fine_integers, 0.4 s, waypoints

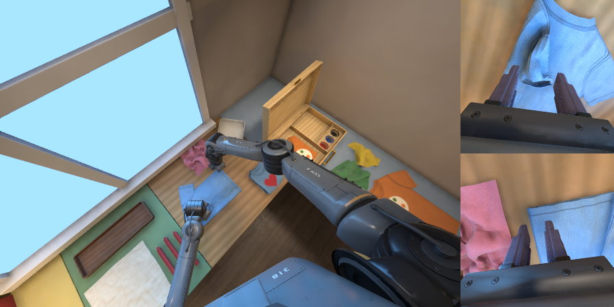R 506 -76 68, 0 0 -100, -94 -34 0, 26. L 309 87 82, 0 0 -100, 82 57 0, 55. Base. Head -25 67. Camera 213 -24 952, 36 -17 -92, -42 -91 0
50646,-7568,6833,-25673,18089,-4,2570,30872,8731,8211,-14494,-27837,-49,5513,0,0,0,-4290,11621

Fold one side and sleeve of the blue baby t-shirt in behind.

50636,-7563,6832,-25672,18088,1,2570,30671,7598,6129,-12891,-28670,-65,5213,-6,-9,0,-4290,11621
